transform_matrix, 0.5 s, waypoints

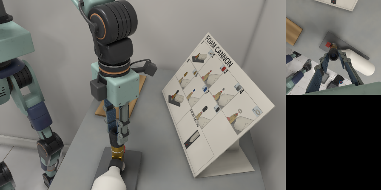R 629 102 175, 0 1 -100, 99 -14 0, 36. Camera 951 -175 620, -52 59 -61, 73 68 4
matrix: 0.141 0.990 -0.003 0.629 0.990 -0.141 0.006 0.102 0.006 -0.004 -1.000 0.175; gripper: 0.036

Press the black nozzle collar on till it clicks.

matrix: 0.140 0.990 -0.005 0.628 0.990 -0.140 0.006 0.102 0.005 -0.005 -1.000 0.175; gripper: 0.052
